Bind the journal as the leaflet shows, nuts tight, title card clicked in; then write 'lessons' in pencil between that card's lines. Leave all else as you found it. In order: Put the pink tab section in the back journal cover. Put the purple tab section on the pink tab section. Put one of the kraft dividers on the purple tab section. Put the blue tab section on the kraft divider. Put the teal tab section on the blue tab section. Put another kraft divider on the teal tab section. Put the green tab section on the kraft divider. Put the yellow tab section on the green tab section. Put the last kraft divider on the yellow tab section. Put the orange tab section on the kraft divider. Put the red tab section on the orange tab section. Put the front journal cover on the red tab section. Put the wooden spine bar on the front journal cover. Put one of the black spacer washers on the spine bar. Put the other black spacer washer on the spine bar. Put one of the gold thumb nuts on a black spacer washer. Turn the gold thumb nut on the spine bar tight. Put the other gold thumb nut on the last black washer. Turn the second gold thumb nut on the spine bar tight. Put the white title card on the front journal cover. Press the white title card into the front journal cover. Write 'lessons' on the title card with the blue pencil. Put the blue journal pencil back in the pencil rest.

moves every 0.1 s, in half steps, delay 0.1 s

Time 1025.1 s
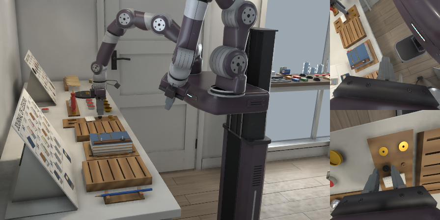C517 R424634675500600500529500404034e460517664 L506591566481585549589536473000e540477547

R502498498
hold
R502498498
R502498496
hold
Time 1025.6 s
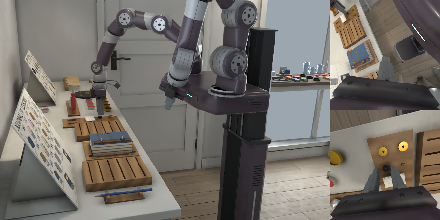C517 R424634674500600500529500404034e460517664 L506591566481585549589536473000e540477547

hold
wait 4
R502500498
R502504498
R500506500
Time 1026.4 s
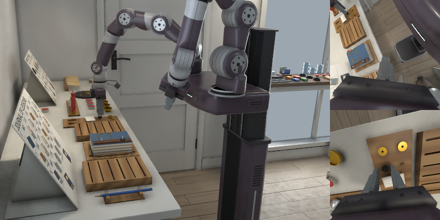C517 R424634674500600500529500404034e460517664 L506591566481585549589536473000e540477547

R500508500
R502508500
R502506498
R502506500
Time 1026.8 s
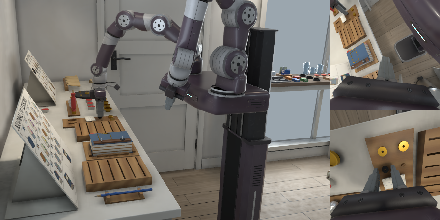C517 R424636674500600500529500404034e460519664 L506591566481585549589536473000e540477547

R502506500
R502508500
R502508498
R502504498
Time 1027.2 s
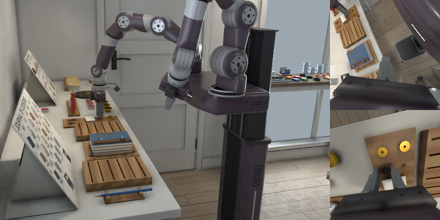C517 R424638674500600500529500404034e459520664 L506591566481585549589536473000e540477547

hold
R502498500
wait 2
R502498498500500500474
hold
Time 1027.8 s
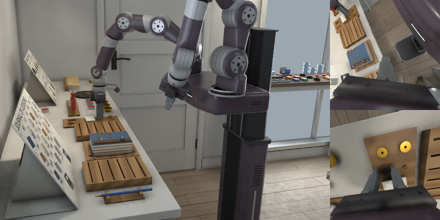C517 R424639674500600500529500404034e459521664 L507591566481585549589536473000e540477547

hold
hold
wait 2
R502486500
R502464500
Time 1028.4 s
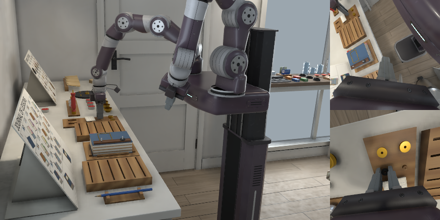C517 R424639674500600500529500404020e459521664 L507591566481585549589536473000e540477547

R505450486
R510450465
R514456443
R518464425
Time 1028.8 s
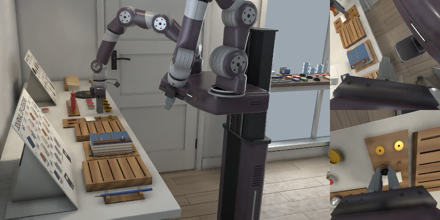C517 R424630671500600500529500404020e461514662 L507591566481585549589536473000e540477547

R521468410
R523472396
R524474388
R526476384
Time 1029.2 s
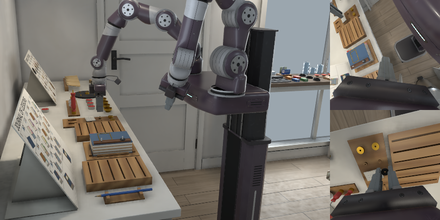C517 R428624653500600501529501404020e464506650 L506591565481585549589536473000e540477547

R526478384
R524480384
R524482382
R524484382
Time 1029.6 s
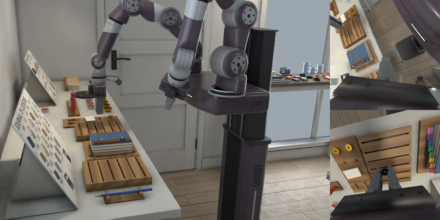C517 R432619628500600501529501404020e468502634 L507591565481585549589536473000e540477547

R526486382
R524488382
R524492382
R524496382
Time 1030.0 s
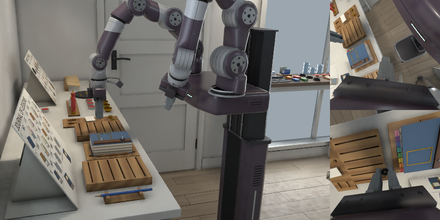C517 R436616603500600501529502404020e473501619 L507591565481585549589536473000e540477547

R524498384496500500500
R524500386
R520502400
R516502419
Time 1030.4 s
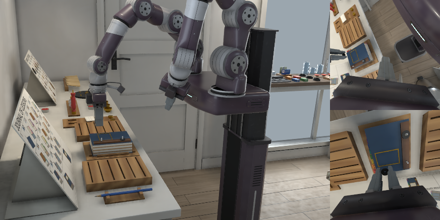C517 R440616578500600501529501404020e477506605 L507591565481585549589536473000e540477547

R512506439
R510512459
R506512477
R503506492
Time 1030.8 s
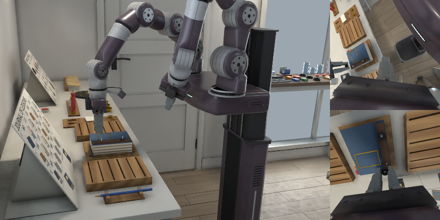C517 R443617564500600501529501404020e479511598 L507591565481585549589536473000e540477547

hold
hold
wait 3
R500498504
hold
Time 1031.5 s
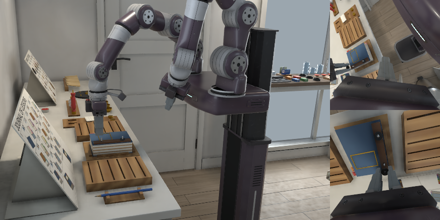C517 R443618562500600500529500404020e479512597 L507591565481585549589536473000e540477547

hold
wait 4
R504500502
R506504503
R506506503
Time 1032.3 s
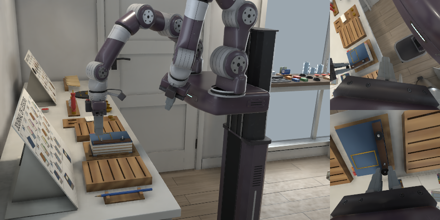C517 R443618563500600500529500404020e479512597 L507591565481585549589536473000e540477547

R508506503
R508506505
R508506505
R508506503
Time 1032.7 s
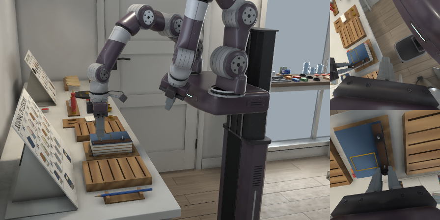C517 R444620563500600500529500404020e479512597 L507591565481585549589536473000e540477547

R508506503
R506508503
R504508502
R502510502
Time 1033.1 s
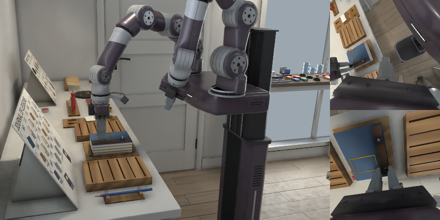C517 R445622563500600500529500404020e479513597 L507591565481585549589536473000e540477547

R500510502
R500508502
R502510502
R502510500
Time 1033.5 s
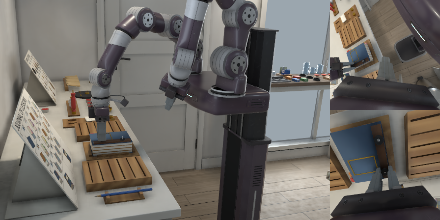C517 R445624563500600500529500404020e479515596 L507591565481585549589536473000e540477547

R502510500
R502506502
R502498502
hold
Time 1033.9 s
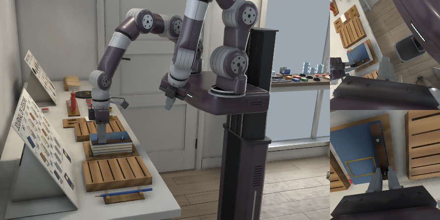C517 R445626563500600500529500404020e479516596 L507591565481585549589536473000e540477547

hold
hold
hold
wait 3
R500498502500500500515
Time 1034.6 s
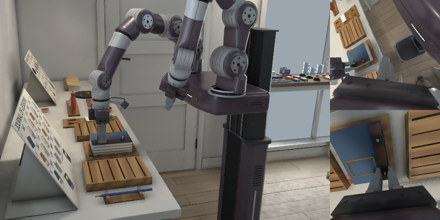C517 R445626563500600500529500404020e479516596 L507591565481585549589536473000e540477547

R500496502500500500514
hold
R502498502
R502496502
R502478502
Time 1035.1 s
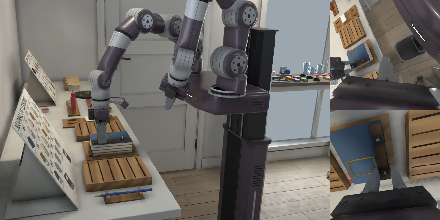C517 R445626563500600500529500404034e479516596 L507591565481585549589536473000e540477547

R501458506
R497456526
R491462551
R484472577
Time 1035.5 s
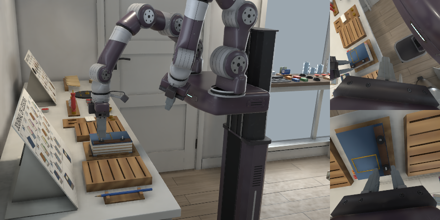C517 R445619565500600500529500404034e480510598 L507591565481585549589536473000e540477547

R480482592
R479488606
R478492612
R482496617
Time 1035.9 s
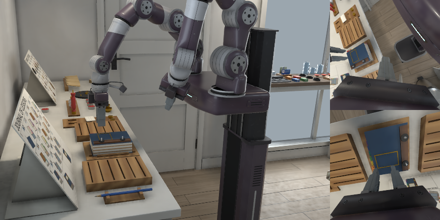C517 R441615584500600499529499404034e477503609 L507591565481585549589536473000e540477547

R486500617
R488502619
R494506620
R500512619
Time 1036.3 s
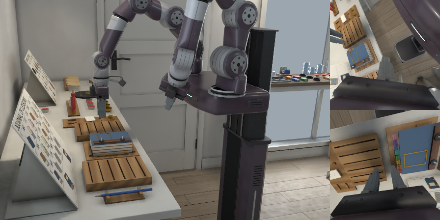C517 R438615608500600499529499404034e474499623 L507591565481585549589536473000e540477547

R504516617
R508520615
R514524616
R515526610
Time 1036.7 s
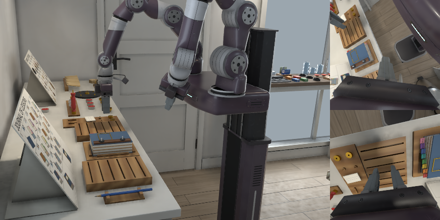C517 R439618633500600499529499404034e471499638 L507591565481585549589536473000e540477547

R513528604504500500500
R509528585
R507526567
R505530551
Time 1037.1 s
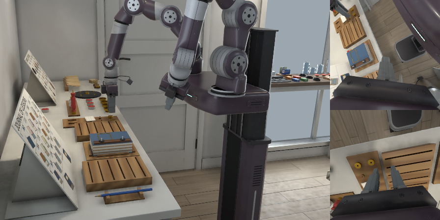C517 R442624654500600499529499404034e469502652 L507591566481585549589536473000e540477547

R500534542
R497536532
R496532524
R497520514
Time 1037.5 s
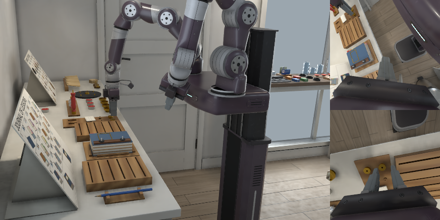C517 R442632663500600500529500404034e466509658 L507591565481585549589536473000e540477547

hold
hold
hold
hold
